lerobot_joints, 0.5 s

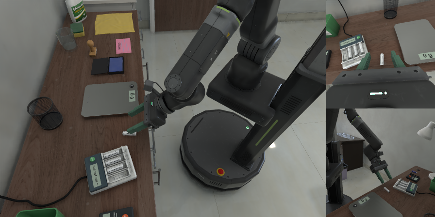R joints -81 38 95 93 -29 115, 249 530 881, 57 54 -61, 66 -75 -4, 60. Torso joints 396. Camera -49 762 1436, 36 -49 -80, -79 -61 2
{"j1.pos": -81.0, "j2.pos": 37.9, "j3.pos": 94.7, "j4.pos": 93.0, "j5.pos": -28.8, "j6.pos": 114.9, "grip.pos": 54, "t1.pos": 395.9}

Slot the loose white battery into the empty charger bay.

{"j1.pos": -82.1, "j2.pos": 42.7, "j3.pos": 91.6, "j4.pos": 95.4, "j5.pos": -34.0, "j6.pos": 115.3, "grip.pos": 54, "t1.pos": 395.9}
